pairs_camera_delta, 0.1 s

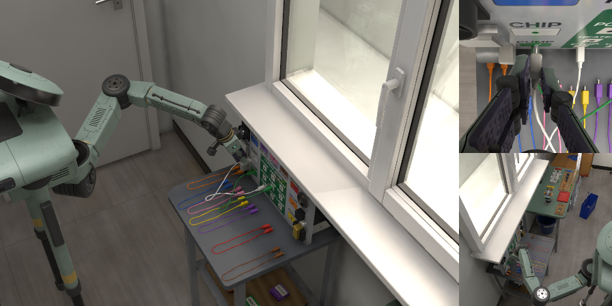R 44 18 2144, 39 53 75, 46 59 -66, 11. Base. Camera 2361, -1 -74 -68

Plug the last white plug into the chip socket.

position x=+1 y=+0 z=+0 rotation rx=+0.0 ry=+0.0 rz=+0.1 grip=-11
